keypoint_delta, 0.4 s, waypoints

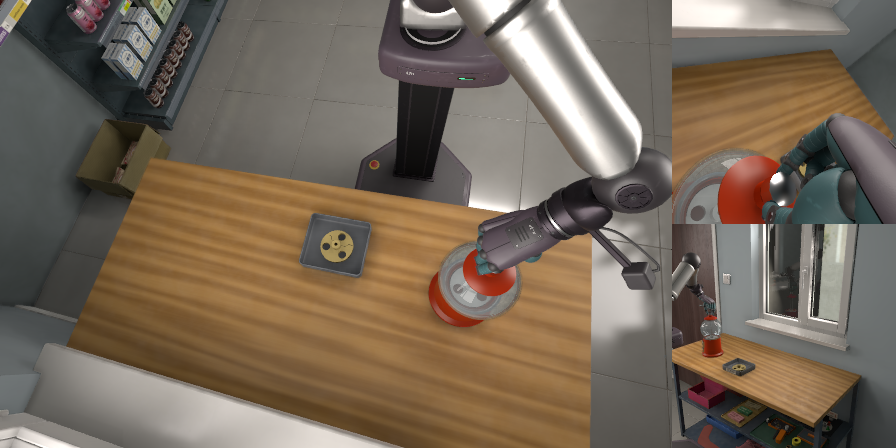R 186 621 142, 1 100 -1, -96 1 -28, 12, tips 15 27 124, 15 65 125, 6 44 68, -10 40 60, -21 40 54. Base. Camera 939, -13 93 35, 99 14 0

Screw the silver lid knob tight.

R503500500484500483510500519t501513497i502486496m500500496r500501497l500501497 B500500500
